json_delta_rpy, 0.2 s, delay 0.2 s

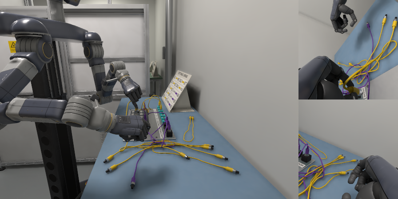R 537 -262 118, 13 47 -87, 87 36 33, 9, tips 17 29 107, 18 64 108, 7 43 74, -10 40 66, -21 39 59. L 444 -23 160, 39 12 -91, -51 85 -11, 1, tips 17 -35 124, 18 -58 125, 6 -45 63, -10 -42 56, -22 -42 51. Base. Camera 715 -768 405, -25 93 -26, 97 26 -1

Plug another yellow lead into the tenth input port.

{"right": {"position": {"x": 3.4, "y": -31.6, "z": -16.9}, "rotation": {"roll": -9.0, "pitch": 3.8, "yaw": -4.8}, "grip": 0.09}, "left": {"position": {"x": -8.7, "y": 17.5, "z": -22.4}, "rotation": {"roll": -2.6, "pitch": 5.9, "yaw": 5.0}, "grip": 0.00}}
